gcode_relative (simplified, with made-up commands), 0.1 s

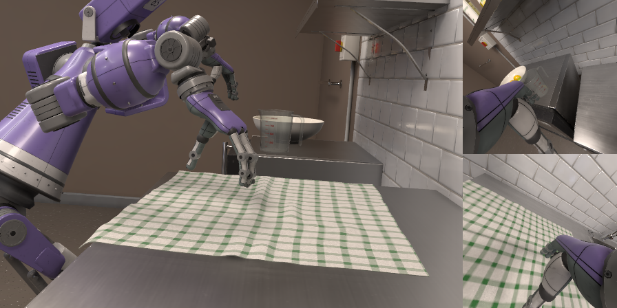R -11 -681 973, -4 8 -100, 37 -93 -9, 96, tips 15 -12 123, 21 106 124, 4 106 126, -13 107 122. L 475 -96 1074, 0 0 -100, -100 0 0, 96, tips 15 12 123, 21 -106 124, 4 -106 125, -13 -107 122. Camera -613 -1390 1144, 66 74 -15, 75 -66 6

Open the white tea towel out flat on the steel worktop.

T1 G91 G1 X-4.0 Y-12.8 Z-1.7 A-0.3 B0.0 C-4.0 S96.0
